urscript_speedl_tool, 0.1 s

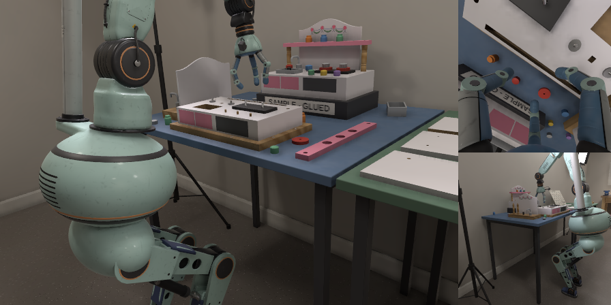R 72 165 1179, 13 98 -12, -72 17 67, 77, tips 0 -47 147, 40 23 147, -40 23 147. Base. Camera 1060, -2 32 95, 100 7 0

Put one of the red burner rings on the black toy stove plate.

speedl(in_tool([-0.179, 0.184, 0.041, -0.32, 0.00, -0.10]), a=5)
rq_move(116)
set_thumb([0.000, 0.000, 0.000])
set_index([0.000, 0.000, 0.000])
set_middle([0.000, 0.000, 0.000])
set_base([0.000, 0.000, 0.00])
